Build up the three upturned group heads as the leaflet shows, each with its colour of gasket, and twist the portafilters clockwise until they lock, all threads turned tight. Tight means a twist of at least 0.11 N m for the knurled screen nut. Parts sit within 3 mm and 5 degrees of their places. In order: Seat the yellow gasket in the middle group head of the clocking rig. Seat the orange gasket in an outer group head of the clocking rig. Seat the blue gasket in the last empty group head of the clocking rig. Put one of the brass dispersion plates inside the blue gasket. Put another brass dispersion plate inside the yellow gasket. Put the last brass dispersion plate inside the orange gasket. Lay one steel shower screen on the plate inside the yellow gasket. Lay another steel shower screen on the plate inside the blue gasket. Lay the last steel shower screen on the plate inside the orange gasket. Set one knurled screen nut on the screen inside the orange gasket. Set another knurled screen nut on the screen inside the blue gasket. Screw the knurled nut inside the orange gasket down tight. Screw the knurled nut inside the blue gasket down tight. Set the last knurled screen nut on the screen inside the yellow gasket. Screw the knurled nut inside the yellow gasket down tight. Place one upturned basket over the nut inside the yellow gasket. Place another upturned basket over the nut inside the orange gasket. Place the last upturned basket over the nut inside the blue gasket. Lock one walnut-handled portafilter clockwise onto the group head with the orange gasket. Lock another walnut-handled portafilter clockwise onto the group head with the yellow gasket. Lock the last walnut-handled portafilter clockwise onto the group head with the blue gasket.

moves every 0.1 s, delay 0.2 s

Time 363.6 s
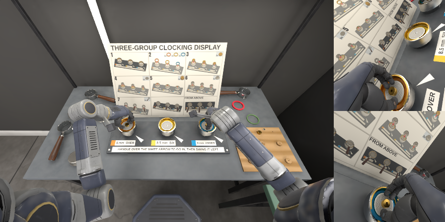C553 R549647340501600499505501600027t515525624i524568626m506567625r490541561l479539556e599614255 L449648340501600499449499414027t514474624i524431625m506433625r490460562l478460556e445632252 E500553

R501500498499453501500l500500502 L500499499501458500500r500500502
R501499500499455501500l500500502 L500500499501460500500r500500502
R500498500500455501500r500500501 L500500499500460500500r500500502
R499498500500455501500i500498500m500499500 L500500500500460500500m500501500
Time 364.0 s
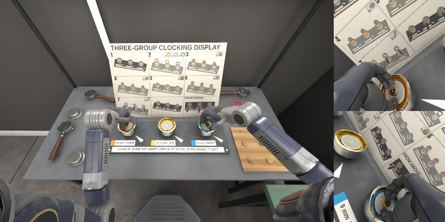C553 R549648340502600499437502578027t515526624i524568626m506567625r490540565l478539558e612598260 L449648340500600500511500401026t514474624i524432625m506433625r490460564l478461559e446633246 E500553

R499499500500454501500t500505500i500494500m500495500l501500501 L499500500500458500500t501496500i500505500m500505500
R499499500500451501500 L499500499500453500500
R499498500500458501500i500494500m500495500 L499499499500459500500i500505500m500505500
R499498500500471500500t500504500i500494500m500495500 L500499499500471500500t500497501i500505500m500505500
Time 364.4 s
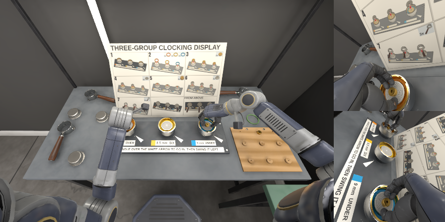C553 R549648340501600500402501519022t515528624i524564626m506565625r490540566l479539559e610593273 L449648340501600500568500426022t515472624i524435625m506436625r490460566l478461559e448632254 E500553

R499499499500483500500t500504500i499494500m500495500 L499499498499483500500i500505500m500505500
R499499498500491500500t500504500i499499499m500495500e496495510 L499499498499491500500t500502500i500505500m500505500
Rt500501500i499496499m500499500 Lt500499500i500502500m500501500
R500500499500502499500t501508497i499493497m500497498r500500499l500500499 L500500499500502500500t501491498i499503499m500502499r500499499
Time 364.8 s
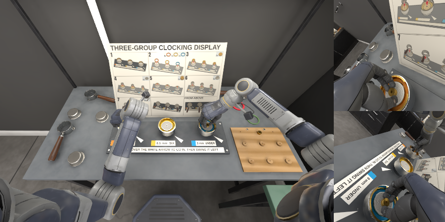C553 R549647340500600501402500479014t515531625i524560627m506559626r490540566l479539560e607591280 L449648340500600501591500458014t515470625i524440626m506441626r490460566l478461559e451630261 E500553

R500500499500512500500t501514495i499490497m499494496r500500497l500500497 L500500499500512500500t501484496i498506498m500505497r500500497l501500497
R500500498500525500500t501513496m499495497 L499500499500525500500t502481494i498508497m499508496
R500499498500537500500r500500497e513508470 L499500498500535500500t501483494r500500497
R500499498500545499500t503512496m500495498r500500497l501501498 L499500499500541500500t501483495i499510497m499508497r500500497l501499498
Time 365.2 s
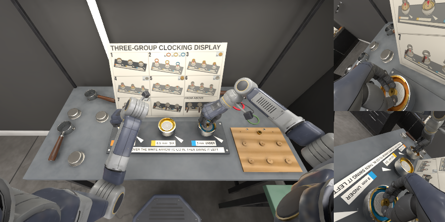C553 R549648340500600500400500491011t514533624i525559626m506558625r490540564l479539558e609592275 L449648340500600500585500448012t515468624i524441626m506442625r490460564l479461558e449631257 E500553

R500499499500547500500t505514496i497491497l501501498 L499499499500543499500r500500497l501499498
R499499499500545500500t505515495i497490496m500493497r500500497l501501498 L499499499501541499500t499484495r500500497l500500498
R499500498500544500500t505515495i497489496r500500497l500500498 L499500499501539500500r500500497l500500498
R498500498501543500500l500500498 L499500499500539500500
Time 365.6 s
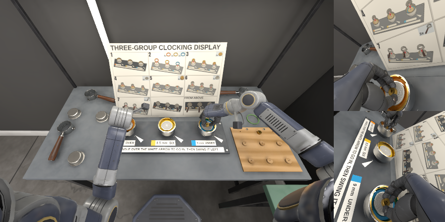C553 R550647340501600499416501554010t513534624i525559626m506558625r490540561l479540555e613596262 L449648340501600499539499408010t516467624i525442626m505443625r490460561l479460555e446633247 E500553

R498499499501544500500t505515495r500501497l500500498 L499499499500540500500i497509496r500499498l500499498
R498499499500546500500 L499500499500542499500
R498499499500549500500 L499500499500544499500
R498499500500550499500t505516495m500495498r499501499l500501499 L499500499500545500500r499499499l500499499
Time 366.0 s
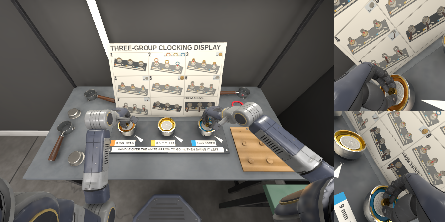C553 R549648340500600499467501594010t513533624i524559626m506557624r491540558l479540553e606607256 L449648340500600499480499402009t516467624i524442626m505443625r490460558l479460553e446633249 E500553

R498499500500550499500e460525522 L499499499500545500500
R498499500501550499500 L499499499500545499500
R499499500501550499500t506517495r500502499l500501499e463510535 L499500499500545499500t499484495m501508496r500499499
R499499500500551500500 L499499499500545500500
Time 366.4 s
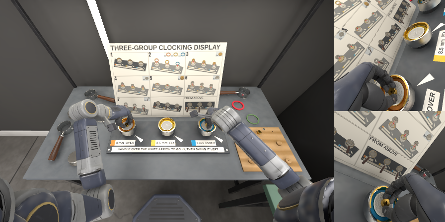C553 R550648340499600499541501591010t513532624i524558625m505557624r490541557l478541552e589619263 L449648340500600499423499436010t516467624i524441625m505443625r490459557l478459552e442630263 E500553

R499498500500547500500 L499499499500541500500
R498498500500529499500e481496524 L499499499500525500500
hold
L499499498500501500500
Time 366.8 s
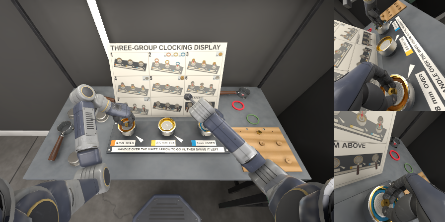C553 R550648339499600499590501544010t513532624i524558625m505557625r490543556l478542551e577620275 L449648340500600499400500494010t515467624i524441625m506442626r490458556l478458551e437625275 E500553

Rt507518494
hold
Rt506513496i498492498m500496499 Lt500489496i499507498m500507497r500499499
Rt502505499i499497499m500499499 L499499499500498501500t500496499i500502499m500502499r500499500
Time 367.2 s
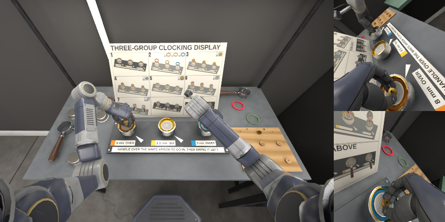C553 R549648339500600499592501540010t513533624i524558625m505557625r490543556l478542551e577619276 L449648340500600499400500498010t514466624i524441625m506441626r490458556l478458551e437624275 E500553

R499499501501497500500t500499500i500501500m500501500 L499499499500496501500t500501500i500499500m500499500r500501500
R500499501500492500500t500498500i500502500m500502500 L500499499500491500500t500502500i499498500m500498500r500501500
R499499500500484500500t500497500i500503500m500503500 L500500499500484500500t500504500i499497500m500497500
R499500500500470500500t501497500i500504500m500504500e519501480 L500500499500473500500t500504500i500496500m500496500
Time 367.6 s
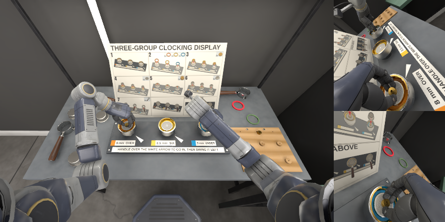C553 R550648340500600499589501545014t512530624i524560626m505559625r490543556l478542551e578620275 L449648340500600499400500491014t514468624i524439626m506439626r490458556l478458551e438625274 E500553

R500500499500457500500t502495500i500507500m500508500r500498504l500498503 L500500499500462500500t500505500i500494499m500493499r500501502l500501501
R501499498500452500500t502497500m501507500r500499503l500499503e533495466 L500499498500457501500m500495499r500501506l501502506
R500499498500451500500m501504500r500498507l501498506 L500499498500456501500t501502500i500497500r500501505
R500499498500450500500l500499503e538481475 L501499499501457500500l500501503
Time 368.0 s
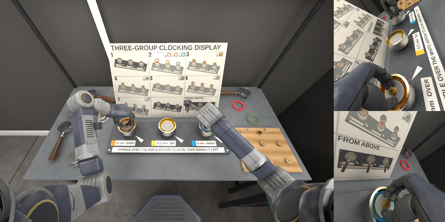C553 R549648340500600499550501587026t514526624i524566626m505567625r490541559l478541553e589619263 L449648340500600499418499442025t514473624i524433625m506433625r490459558l478460553e442630262 E500553

R500500499500450501500r500500504 L500500500501457500500r500500502l500500502
R500500499500451501500r500500502l500500502 L500500500500456500500r500500502l500500502
R500500499500451501500t501501500r500500502 L500500499500457500500
R500499499500453501500 L500500499500459500500r500500502l500500502
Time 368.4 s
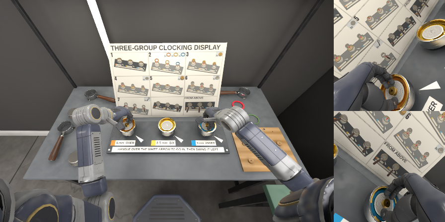C553 R549648340501600499477501597027t514526624i524568626m506567625r490541564l478540556e605608256 L449648340500600499472499404026t515474624i524432625m506432625r490460563l478461558e446633249 E500553

R501499500500456501500r500500502l500500502 L500499499500461500500r500500502
R500499501500457501500 L500499500500462500500r500500502
R499498501500456501500 L499500500500461500500
R499498500500454500500t500505500i500493499m500495500l501499501 L499500499500458500500t500495500i500505500m500504500
